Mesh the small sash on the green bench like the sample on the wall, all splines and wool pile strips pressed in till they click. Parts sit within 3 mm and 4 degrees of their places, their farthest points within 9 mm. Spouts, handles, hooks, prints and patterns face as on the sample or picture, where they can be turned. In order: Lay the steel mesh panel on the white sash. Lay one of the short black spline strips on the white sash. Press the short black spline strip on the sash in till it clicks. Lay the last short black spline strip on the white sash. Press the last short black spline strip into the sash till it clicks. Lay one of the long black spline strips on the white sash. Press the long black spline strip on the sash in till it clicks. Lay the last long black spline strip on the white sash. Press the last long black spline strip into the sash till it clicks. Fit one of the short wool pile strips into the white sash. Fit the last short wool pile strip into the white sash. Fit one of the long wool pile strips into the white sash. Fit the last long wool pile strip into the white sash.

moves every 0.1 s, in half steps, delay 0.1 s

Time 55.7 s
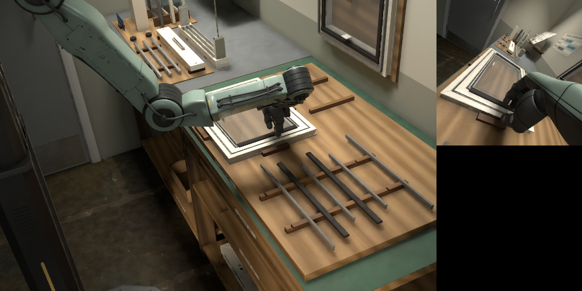C535 R522721580498600509481490598022t519536648i531577650m508577650r487548579e450673542

R516502440501538498500
R516502440500536500500
R514502440500536500500
R517502438500536500500
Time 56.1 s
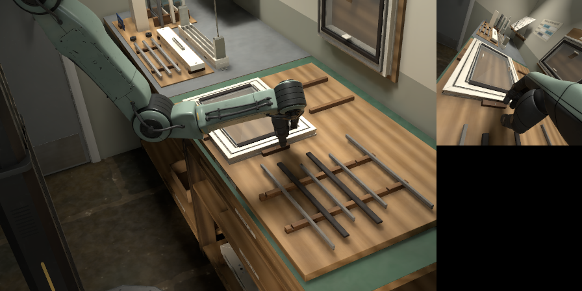C535 R526721567501599511509489599023t519535648i531578650m508578650r487548579e443676536

R516502440500536500500
R516500440499536498500
R516500440499536498500
R516500442501536498500
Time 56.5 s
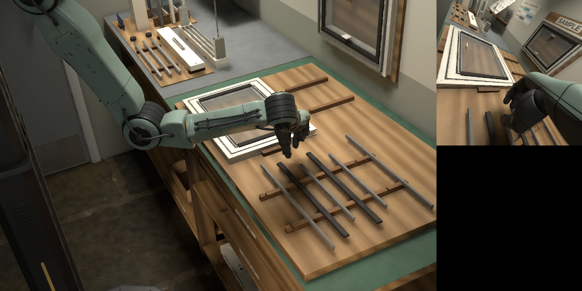C535 R530721553505599510536489592023t519535648i531578650m508578650r487548579e438679532

R516502440500536500500
R516502440500536500500
R518500443501536498500
R516500440501538498500
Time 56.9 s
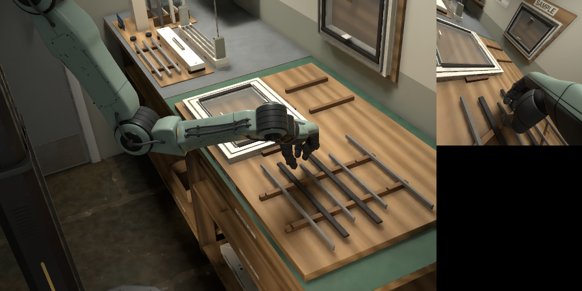C535 R534721540507599510561488579023t519535648i531578650m508578650r487548579e434680529

R516500440500538500500
R517506438500536500500
R518510434501536498500
R518520432501534498500
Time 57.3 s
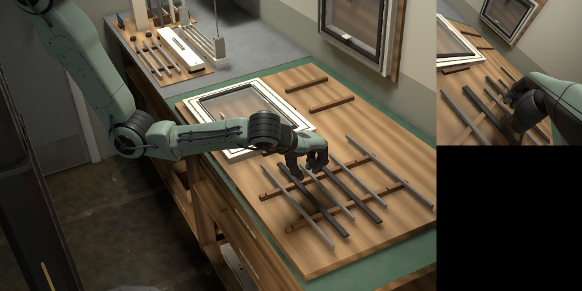C535 R538722526510599508580487558023t519535648i531578650m508578650r487548579e430681527

R520532433498528499500
R517532445498520499500
R511524461498514499500
R505514481
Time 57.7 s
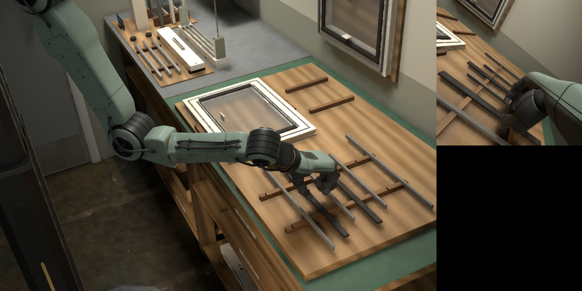C535 R542727512512599506590487541023t519535648i531578650m508578650r487548579e430681524

R502506494
hold
hold
R499510502
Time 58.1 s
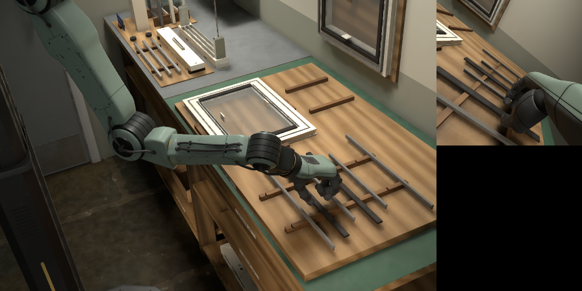C535 R542729511512599505591487540023t519535648i531578650m508578650r487548579e431681524

R499522502500502500500
R499524502
R500520500t500501500i500498500m500499500
R500514500t500504500i500495500m500495500
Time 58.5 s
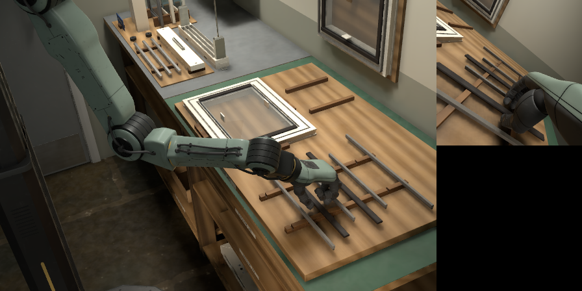C535 R542733511512599505591487539023t519535648i531578650m508578650r487548579e430681524

R502506501i500495500
Rt500504500i500495500m500495500
R500500500t500503500i500495500m500495500
Rt500499500i500495500m500495500
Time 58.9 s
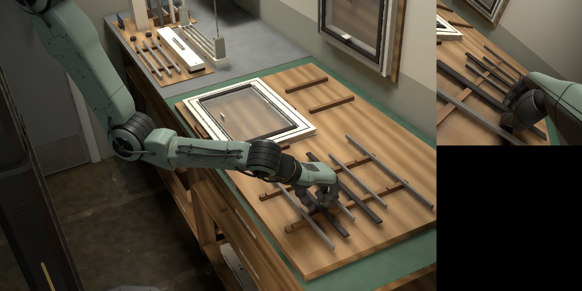C535 R542734511512599505591487539015t519538649i531572650m508572650r487548579e430681524

Rt500501500i499499500m500499500
Rt501506499i499498499m500499499r500500499
R498500499t501512497i499496498m500497498r500500497
R500492500t501514496i499494498m500495497r500500496
R500482500t501512496i499494498
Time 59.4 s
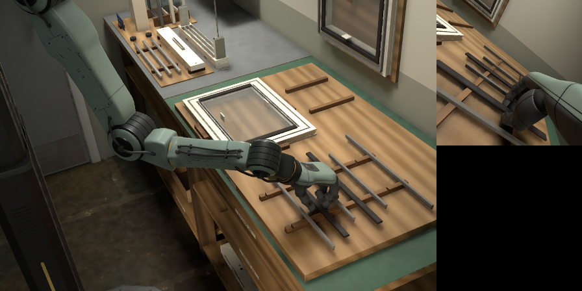C535 R542734511512599505591487539012t519539649i531571650m508571650r487548578e430681524

R500470500t501513497i499493498m500494498r500500497
R500462500r500500497
R500462500r500500497
R500470500t501513496r500501497
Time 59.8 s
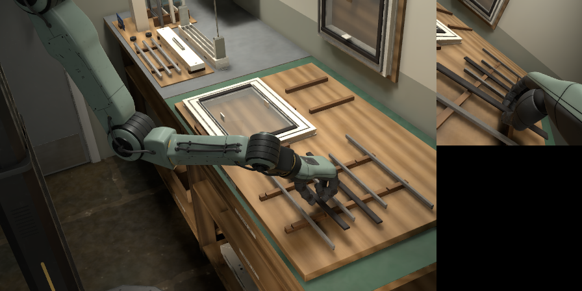C535 R542728511512599505591487539011t519540649i531570650m509571650r487548574e430681524

R500484500r500501497
hold
Rr500501497
hold
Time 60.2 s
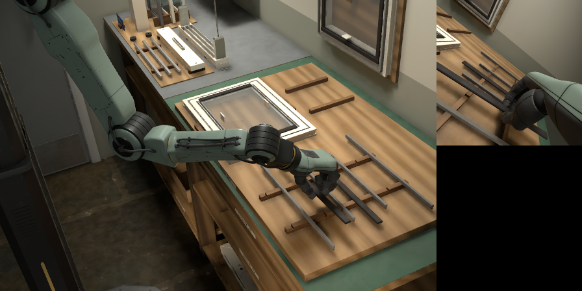C535 R542724511512599505591487539011t519540649i531570650m509571650r487549570e431681524

R499496502
R499484504497500503500r500502499
R495472511495500509500
R480470536495500509500
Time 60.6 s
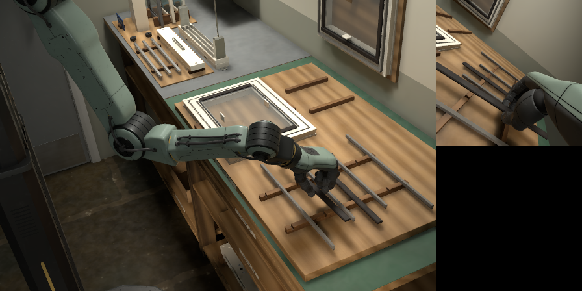C535 R542722511510599504591489539011t519540649i531570650m509571650r487551568e431681524

R462478562496500507500
R447490579496500505500
R443496588
R442500590
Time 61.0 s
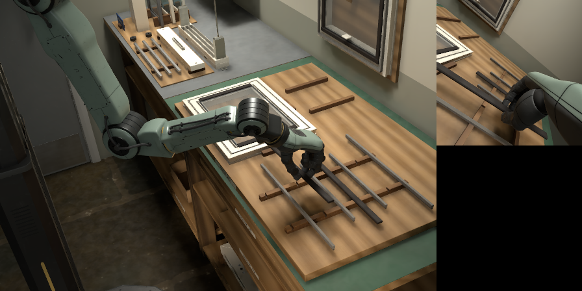C535 R533718525505600501592495539011t519540649i531570650m509571650r487552568e425683530

R443500588
R443500588501500502500
R443500588
R442500590
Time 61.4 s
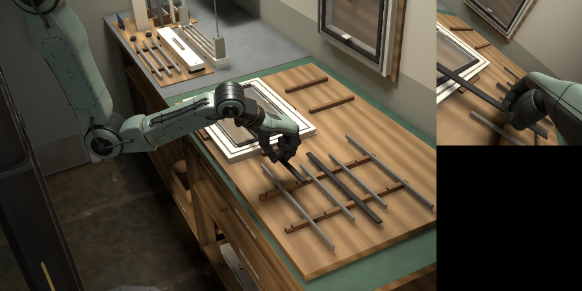C535 R520718545505600501592495539011t519540649i531570650m509571650r487552568e411687536

R440500589
R441500587501500502500
R443502588
R443502588
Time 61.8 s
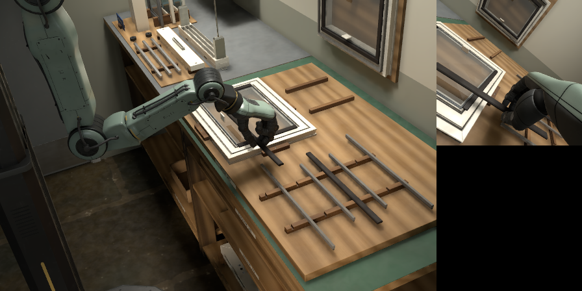C535 R507718565504600500592496539011t519540649i531570650m509571650r487552568e398688538

R443500588500500500500
R443500588
R443502588501500502500
R443506588
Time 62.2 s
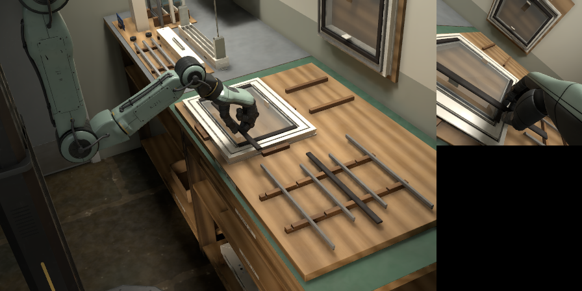C535 R494718585504600500592496539011t519540649i531570650m509571650r487552568e391688536

R444512584501500502500
R450526576
R460534562
R471530544
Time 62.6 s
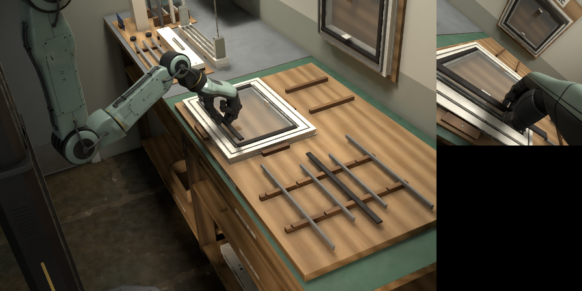C535 R482722602503600500592497538011t519540649i531570650m509571650r487552568e390688533

R482520526
R492510512
hold
Rt502513496m499493497
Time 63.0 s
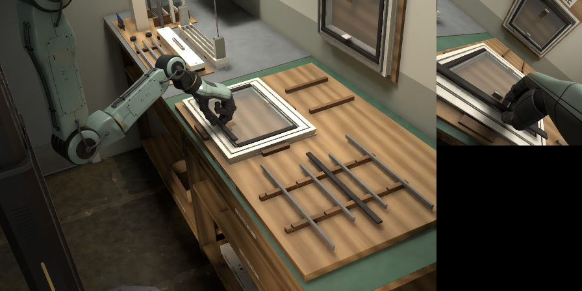C535 R479726608503600500592497538011t519540649i531570650m509571650r487552568e391688533

hold
hold
R500506500499496502500
R501512498499492502500
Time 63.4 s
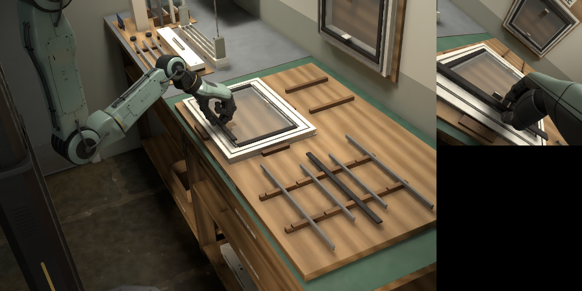C535 R479726608503600500592497539011t520540649i531570650m508570650r487552568e391688533

R501510498
R500506500
R499504502500502500500
R499502502501504498500
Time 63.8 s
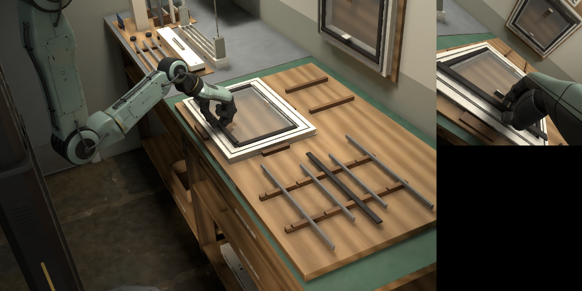C535 R479729607502600500591498541011t520540649i531570650m508570650r487552568e390688533

R500502500499506498500
R500502500498506499500
hold
R500502500500504500500
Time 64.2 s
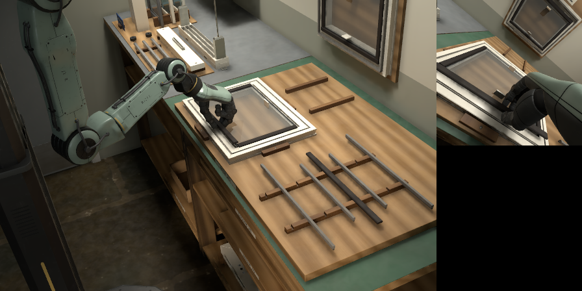C535 R479729608503600499593498538011t520540649i531570650m508570650r487552568e391688533

R501502498500502500500
hold
R500500500500498500500
hold
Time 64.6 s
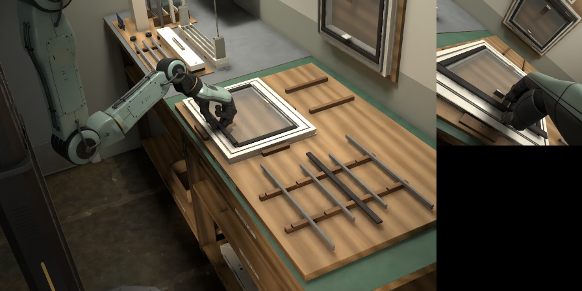C535 R479729608503600499593498537011t519540649i531570650m508570650r487552568e391688533

hold
Rt501510497i499496498m500495498
Rt500503499i500499499m500498499
Rt500499500i500501500m500501500
hold
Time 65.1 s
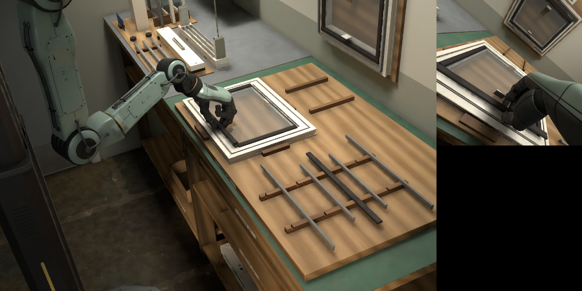C535 R479729608503600499593498538012t519539649i531570650m508570650r487552568e391688533

Ri500501500m500501500
Rt500499500i500501500m500501500
Rt500497500i500503500m500503500
Rt500496500i500503500m500504500
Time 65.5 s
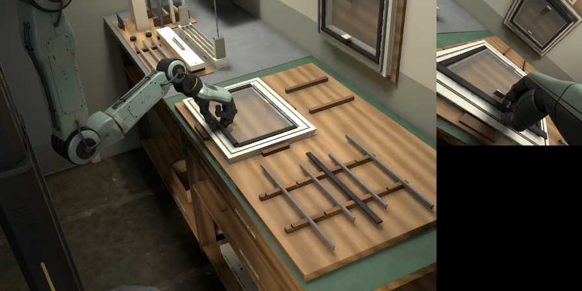C535 R479729608503600499593498538016t519537649i531572650m508572650r487552568e391688533

Rt500498500i500504500m500503500r500499503
Rt500501500i500502500r500499506
Rr500499506
R500492500r500499507
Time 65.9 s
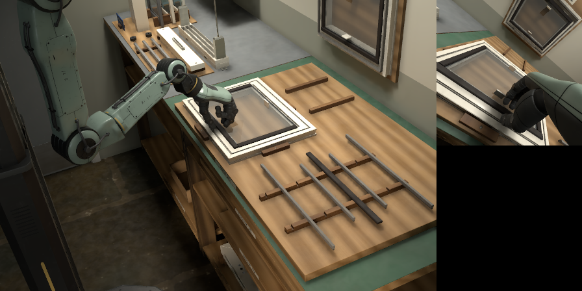C535 R479729608503600499593498538021t519535649i531576650m508576650r487551572e391688533

R498486499499498502500r500499506
R497486497501496504500r500498505
R495490495503496505500t500503500i500498500m500498500
Rt500506500i500495500m500495500
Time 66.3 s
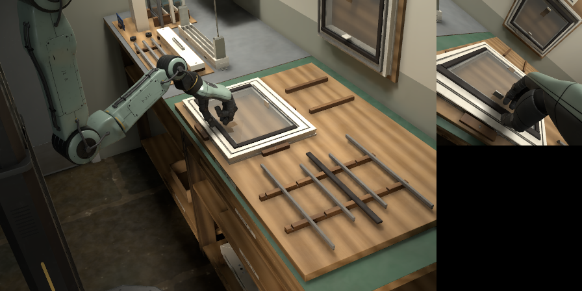C535 R478727607501600500592499539020t519536649i531576650m508576650r487549579e391688533

R498502499i500494500m500495500
Rt500506500i500494500m500495500
Rt500505500i500494500m500495500
Rt500505500i500494500m500495500
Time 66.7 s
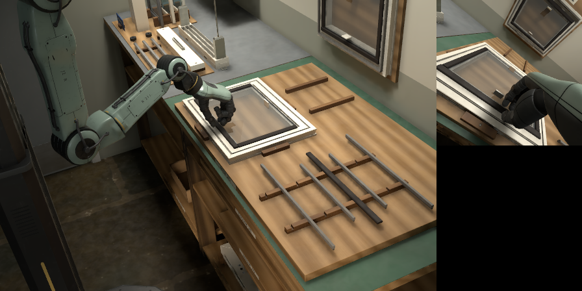C535 R478727607500600500592500540007t519543649i531569650m508570650r487548579e391688533

Rt500505500i500494500m500494500
R500502500t500505500m500494500
R500506500t500504499i499497499m500498499
R500512500t501509497i499495498m499496498r500501497
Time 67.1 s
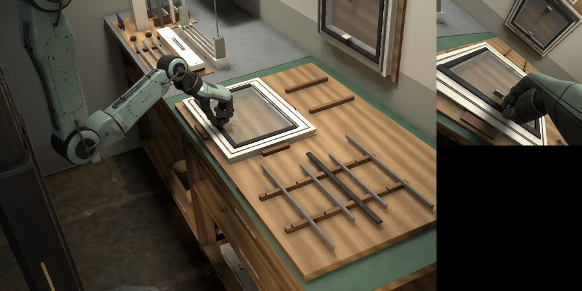C535 R478727607500600500592500540000t519549649i531563650m508563650r487548579e391688533

R500512500t501509497i499495498m499496498r500500496
R500514500t501506498i499497499m500497499
R498518499t500504499i499499500r500500497
R497524497m500499500r500500497
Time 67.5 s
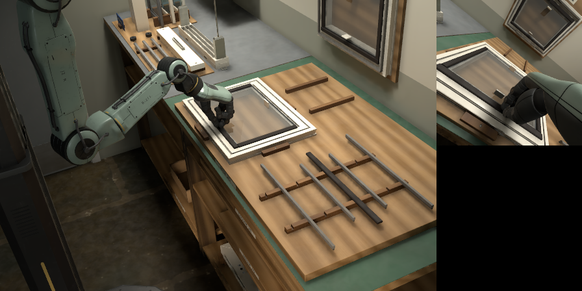C535 R478728607501600501592499540000t519550648i530560649m508562649r487548576e390688533

R497528497r500501497
R497532497t501505499
Rt501504498i501501500r500501500
Rt502508498i501500500m500499500r500500501
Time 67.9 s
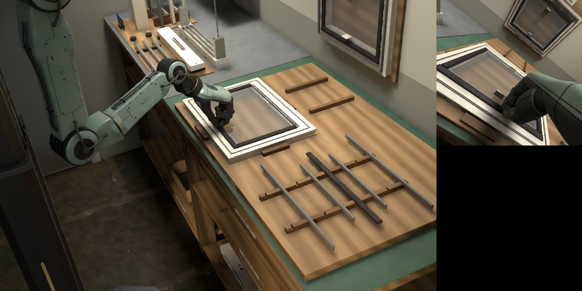C535 R479729608502600502592497540000t518548649i530559649m508560649r487549572e390687533

Rt502513496i500498499m500497499r500501500
Rt502515495i499497499m500496498r500501497
Rt502517494i499496499m500495498
R495520496t504530486i497489495m499489494r500500499
R495510496t507543476i495483491m498483489
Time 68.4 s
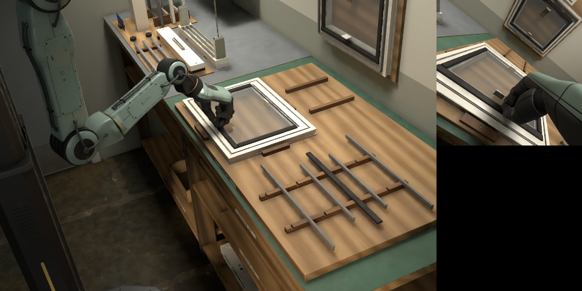C535 R479729607502600502592498540000t519550649i530559649m508560649r487551570e390688533

R497500497t506539480i495484492m498484490r500500499
R497490497t506539478i495483491m498483489r500500499
R499474496502500494500t504526487i495491495m499491494r500500501
R508464488505500489500t501498498i497507500m501506499r500499506
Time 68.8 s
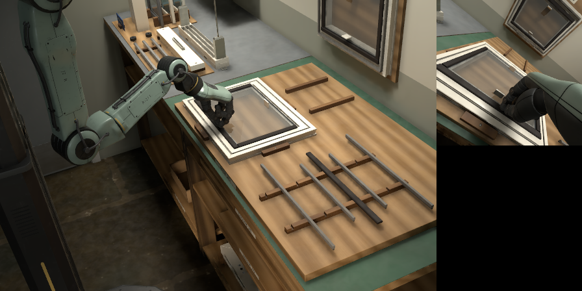C535 R478727607501600501592499540000t519557646i531558649m506560648r487550570e390688533

R530470465505498489500t501480502i502516501m502515501r500497508
R555480443502500492500t501478503i502516501m502515502r500498508
R571490430502500494500i501512501
R576498426i499505500
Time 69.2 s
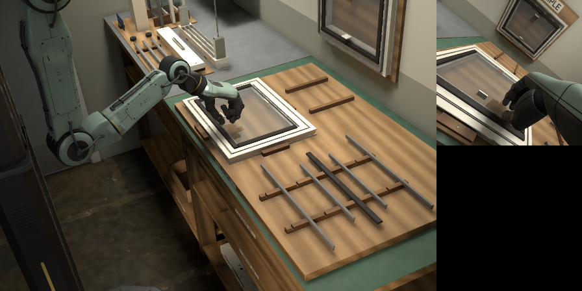C535 R487721598508600504591491540016t519540648i532574650m508575649r487548579e388687532

R577502424
R577500422
R577500422
R577500424499502498500
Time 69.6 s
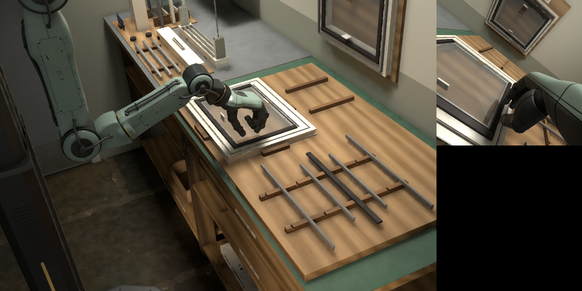C535 R504721581509600505591490540023t519535649i531577650m508577650r487548580e393688537

R577500424
R577500424501500498500
R577498424501500498500
R577500424
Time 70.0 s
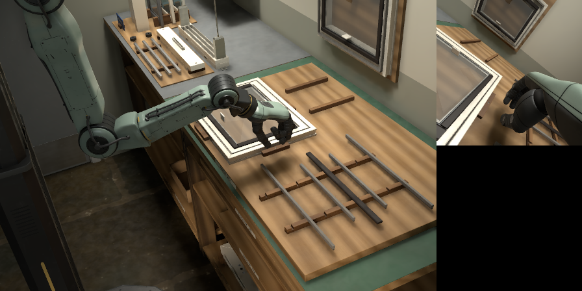C535 R521721564509599505591489540023t519535649i531577650m508577650r487548580e405688539

R577500424499502498500
R577500424
R577500424
R577500424499500498500
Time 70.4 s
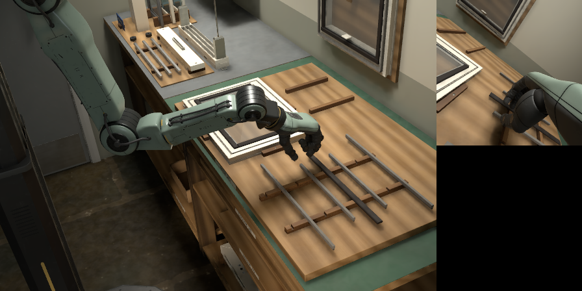C535 R539721546510599505591489540023t519535649i531577650m508577650r487548580e421685536

R577502424
R574508425
R567522431
R557534443501500498500
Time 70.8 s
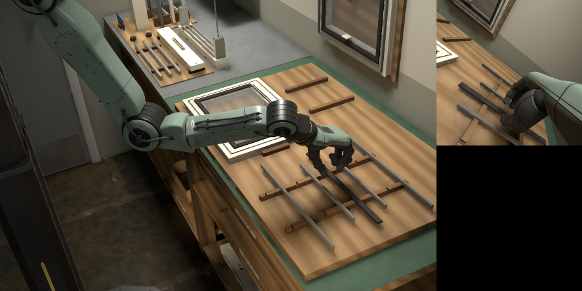C535 R556723529511599505591488540023t519535649i531577650m508577650r487548580e438678529

R542532462
R525522476499502498500
R509510488
R501502498
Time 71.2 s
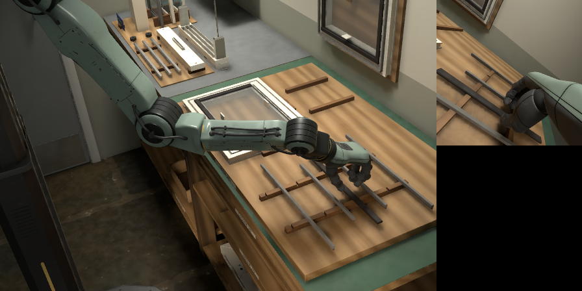C535 R564729521511599505591488540023t519535649i531577650m508577650r487548580e449672524

hold
hold
R502512501
R501522502
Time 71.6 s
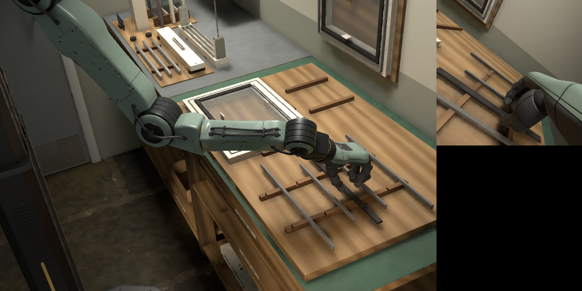C535 R564729521512599505591487540023t519535649i531577650m508577650r487548580e448672524

R499524502
R500520500t500502500m500498500
R500514500t500505500i500496500m500495500
Rt500505500m500495500
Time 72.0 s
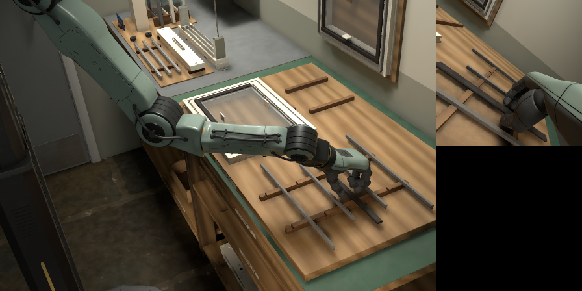C535 R564734522512599505591487540022t519536649i531577650m508576650r487548580e449672524

Rt500505500m500495500
R500500500t500499500i500496500m500495500
Rm500498500
Ri500496500m500500499
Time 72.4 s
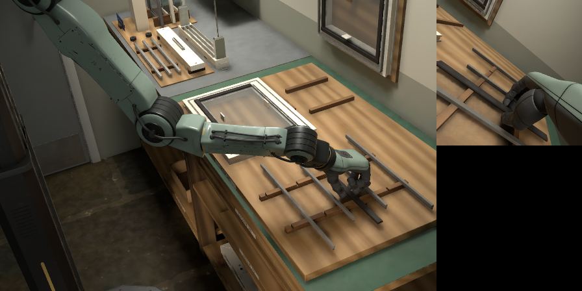C535 R564734522512599505591487540014t519538649i531572650m508571651r487548580e449672524

Ri500496500
R500500500t500504499i499500500m500497499
R500492500t501509498i499499499m500495499r500501498
R500482500t501514496i499496498m499493498r500500496
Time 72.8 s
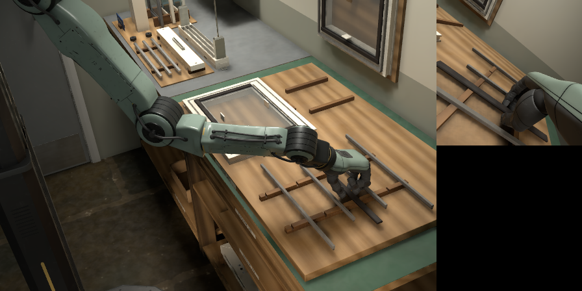C535 R564734522512599505591487540014t519538649i531571650m508571650r487548580e449672524

R500470500t501514496i499494498
R500462500m499493497r500500496
R500462500t501512497r500500497
R500470500r500500497
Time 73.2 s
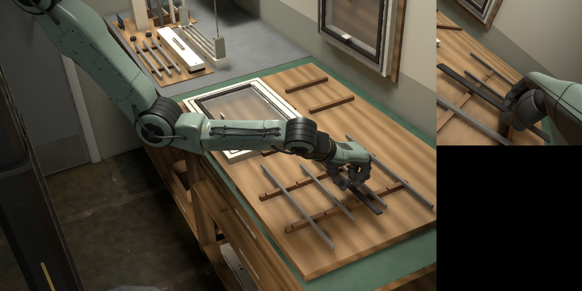C535 R564727521512599505591487540011t519540648i530570650m508570650r487548575e449672524

R500484500r500501497
hold
Rr500501497
hold
R499496502r500501497
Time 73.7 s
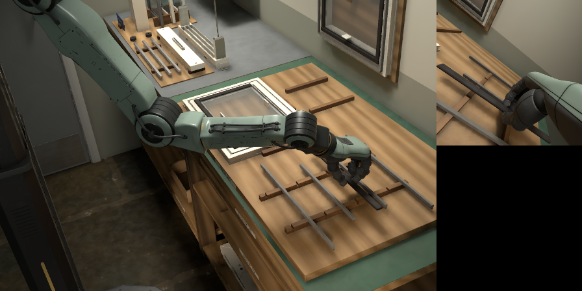C535 R564725522512599505591487540011t519539649i530570650m508570650r487549571e448672524

R499484504498500506500
R499472512497500512500
R491470539497498512500r500502499
R479478571500498508500
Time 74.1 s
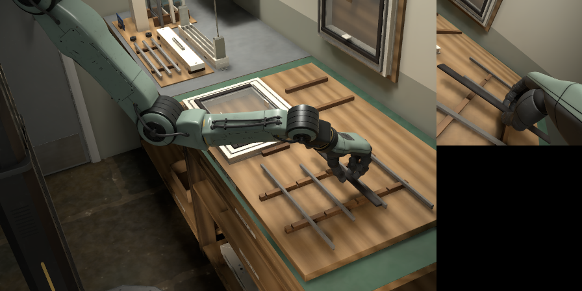C535 R564721523508600504591491540011t519539649i530570650m508569650r487550568e450671525

R471488590500500506500
R467496597499500504500
R468500601
R468502601500498500500
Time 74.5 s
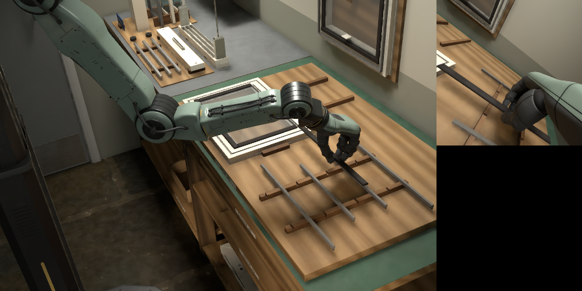C535 R558718541503600503591496540011t519539649i530570650m508569650r487552568e446675532

R469500599
R467500599501498502500
R466500601
R468500601
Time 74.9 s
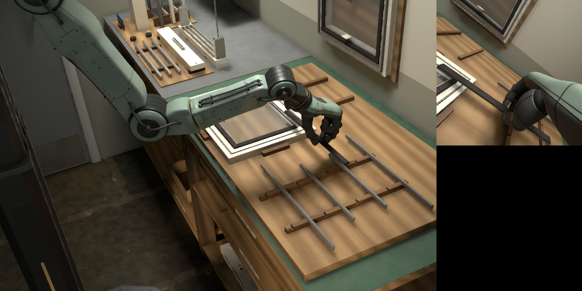C535 R551718563503600503591496541011t519539649i530570650m508569650r487552568e439678540

R469498599
R469500599499498502500
R469500599
R469500599t500512496
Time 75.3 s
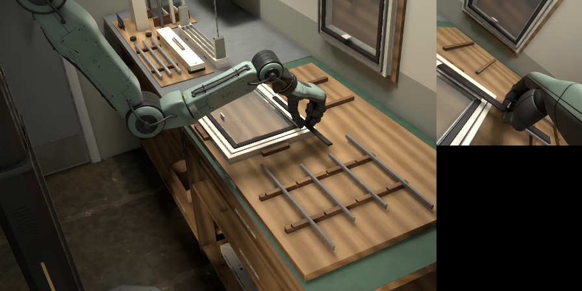C535 R543718585502600502591497542011t519539649i530570650m508569650r487552568e435680547

R467500599502498501500
R466500601
R469506599
R469514597501500502500
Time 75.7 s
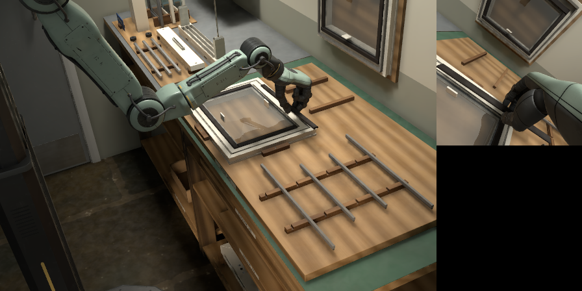C535 R536718607501600502591498542011t519539648i530570650m508569650r487552568e433680555

R473524584
R479532569
R485530548
R490520530
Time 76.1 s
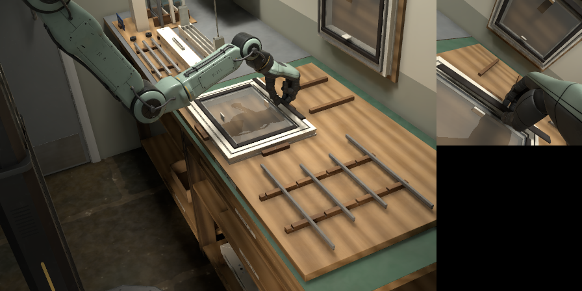C535 R530724626500600502591499542011t519539648i530570650m508569650r487552568e433678562

R494508513
hold
R500498500500498500500
hold
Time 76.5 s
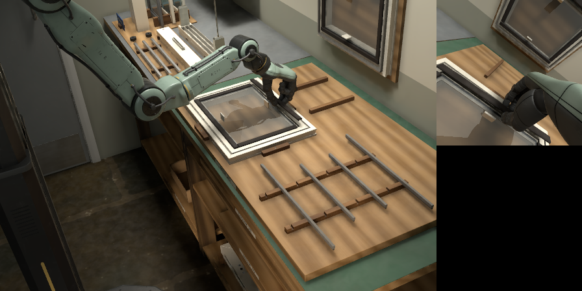C535 R529726631500600503591499542011t519539648i530570650m508569650r487552568e433678563

hold
R501508498500504500500
R501514498502508499500
R498510499
